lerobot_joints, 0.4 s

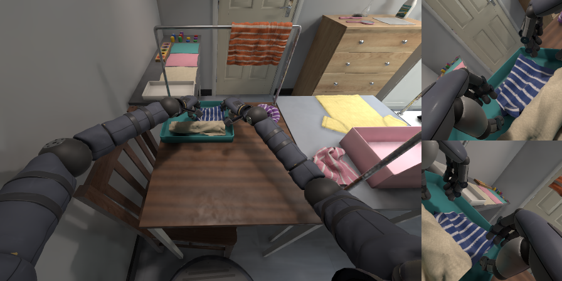R joints 42 20 -35 75 30 -36 8, 742 -119 850, 46 19 -87, 81 32 50, 29, tips 15 25 124, 21 69 125, 3 69 125, -12 69 122, -27 72 110. L joints 71 18 -82 64 40 -33 41, 750 23 852, 32 -15 -94, -85 38 -35, 29, tips 15 -25 124, 21 -69 125, 4 -69 125, -13 -70 122, -27 -72 109. Torso joints 637. Base. Head -4 48. Camera 129 -6 1346, 67 -5 -74, -7 -100 0
{"right_j1.pos": 42.1, "right_j2.pos": 19.9, "right_j3.pos": -34.6, "right_j4.pos": 75.2, "right_j5.pos": 30.2, "right_j6.pos": -35.8, "right_j7.pos": 7.6, "right_grip.pos": 30, "right_thumb_x.pos": 14.6, "right_thumb_y.pos": 25.0, "right_thumb_z.pos": 124.1, "right_index_x.pos": 21.4, "right_index_y.pos": 68.7, "right_index_z.pos": 125.1, "right_middle_x.pos": 3.5, "right_middle_y.pos": 69.2, "right_middle_z.pos": 125.3, "right_ring_x.pos": -12.5, "right_ring_y.pos": 69.4, "right_ring_z.pos": 121.6, "right_little_x.pos": -27.1, "right_little_y.pos": 71.9, "right_little_z.pos": 109.6, "left_j1.pos": 71.3, "left_j2.pos": 18.2, "left_j3.pos": -82.1, "left_j4.pos": 63.5, "left_j5.pos": 39.5, "left_j6.pos": -32.5, "left_j7.pos": 41.0, "left_grip.pos": 31, "left_thumb_x.pos": 14.6, "left_thumb_y.pos": -24.7, "left_thumb_z.pos": 124.2, "left_index_x.pos": 21.1, "left_index_y.pos": -69.3, "left_index_z.pos": 125.2, "left_middle_x.pos": 3.8, "left_middle_y.pos": -68.9, "left_middle_z.pos": 125.5, "left_ring_x.pos": -12.6, "left_ring_y.pos": -69.5, "left_ring_z.pos": 121.5, "left_little_x.pos": -27.2, "left_little_y.pos": -71.8, "left_little_z.pos": 109.4, "t1.pos": 636.6, "forward.pos": 0.0, "left.pos": 0.0, "turn_left.pos": 0.0, "pan.pos": -4.1, "tilt.pos": 48.0}

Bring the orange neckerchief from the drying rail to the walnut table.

{"right_j1.pos": 40.5, "right_j2.pos": 20.2, "right_j3.pos": -31.5, "right_j4.pos": 79.7, "right_j5.pos": 25.2, "right_j6.pos": -36.1, "right_j7.pos": 10.9, "right_grip.pos": 33, "right_thumb_x.pos": 14.6, "right_thumb_y.pos": 23.8, "right_thumb_z.pos": 124.1, "right_index_x.pos": 21.4, "right_index_y.pos": 69.8, "right_index_z.pos": 125.1, "right_middle_x.pos": 4.0, "right_middle_y.pos": 69.8, "right_middle_z.pos": 125.3, "right_ring_x.pos": -12.5, "right_ring_y.pos": 70.6, "right_ring_z.pos": 121.6, "right_little_x.pos": -27.2, "right_little_y.pos": 73.0, "right_little_z.pos": 109.5, "left_j1.pos": 73.4, "left_j2.pos": 20.0, "left_j3.pos": -80.5, "left_j4.pos": 67.3, "left_j5.pos": 39.3, "left_j6.pos": -37.8, "left_j7.pos": 42.7, "left_grip.pos": 34, "left_thumb_x.pos": 14.6, "left_thumb_y.pos": -23.1, "left_thumb_z.pos": 124.2, "left_index_x.pos": 21.1, "left_index_y.pos": -70.5, "left_index_z.pos": 125.2, "left_middle_x.pos": 3.8, "left_middle_y.pos": -70.1, "left_middle_z.pos": 125.4, "left_ring_x.pos": -12.6, "left_ring_y.pos": -71.0, "left_ring_z.pos": 121.5, "left_little_x.pos": -27.2, "left_little_y.pos": -72.9, "left_little_z.pos": 109.4, "t1.pos": 636.6, "forward.pos": -0.2, "left.pos": 0.0, "turn_left.pos": 0.0, "pan.pos": -4.1, "tilt.pos": 48.0}
